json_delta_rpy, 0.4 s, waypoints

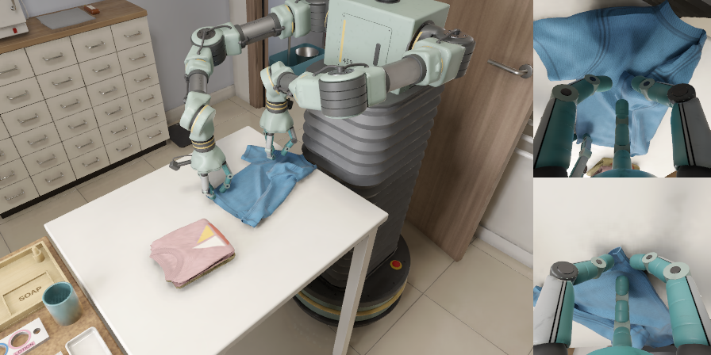R 564 -109 857, -4 11 -99, -82 -57 -3, 23, tips 0 -20 146, 17 10 147, -17 10 146. L 352 -82 904, 0 0 -100, -79 62 0, 28, tips 0 22 147, 19 -11 147, -19 -11 147. Base. Camera 1035 640 1642, -51 -57 -65, -74 67 0

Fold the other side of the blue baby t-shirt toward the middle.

{"right": {"position": {"x": 0.2, "y": 0.2, "z": -1.4}, "rotation": {"roll": 0.1, "pitch": 0.0, "yaw": 0.0}, "grip": 0.18, "thumb": {"thumb_x": 0.0, "thumb_y": -0.4, "thumb_z": 0.2}, "index": {"index_x": 4.0, "index_y": 2.0, "index_z": 1.0}, "middle": {"middle_x": -0.1, "middle_y": 0.2, "middle_z": 0.0}}, "left": {"position": {"x": -1.5, "y": 10.2, "z": -13.4}, "rotation": {"roll": 0.0, "pitch": 0.1, "yaw": 17.4}, "thumb": {"thumb_x": 0.0, "thumb_y": -0.7, "thumb_z": -0.2}, "index": {"index_x": 0.1, "index_y": -0.2, "index_z": 0.0}, "middle": {"middle_x": -0.2, "middle_y": 0.0, "middle_z": 0.0}}, "base": {"forward": 0.1, "left": 0.0, "turn_left": 0.0}}
